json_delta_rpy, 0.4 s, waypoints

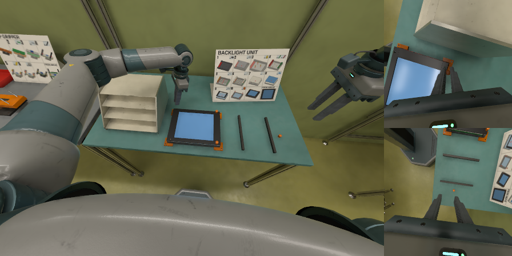R 473 -420 268, 0 0 -100, 100 0 0, 40. L 643 147 93, -8 19 -98, 90 43 1, 14. Base. Head 6 57. Camera 124 5 636, 54 5 -84, 10 -100 0

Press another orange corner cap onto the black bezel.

{"right": {"position": {"x": 0.6, "y": 0.1, "z": -0.2}}, "left": {"position": {"x": -9.5, "y": -4.0, "z": -15.9}, "rotation": {"roll": -0.2, "pitch": 0.7, "yaw": -0.9}, "grip": 0.06}, "head": {"pan": -0.2, "tilt": -0.1}}
